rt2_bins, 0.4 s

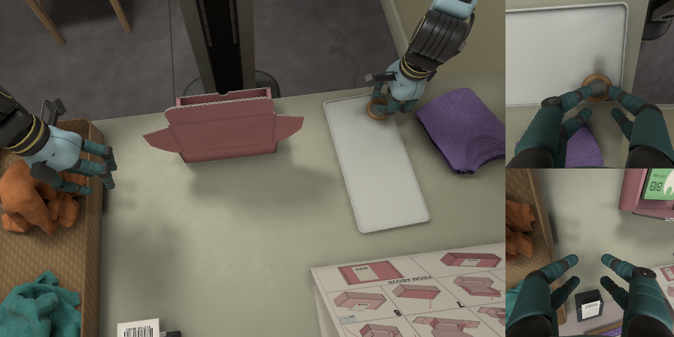R 482 -242 948, 17 26 -95, -4 97 25, 31, tips 18 -23 131, 19 24 131, -19 23 131, -19 -23 132. L 347 370 837, 0 0 -100, -100 1 0, 21, tips 18 33 131, 19 -4 131, -19 -4 131, -19 41 131. Base. Camera 694 28 1507, -33 2 -94, 12 99 -2

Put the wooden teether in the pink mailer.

0 128 128 128 128 128 128 185 128 128 128 128 128 128 128 128 128 128 128 128 128 128 128 128 128 128 224 128 123 128 128 128 128 128 128 128 128 123 128 128 128 128
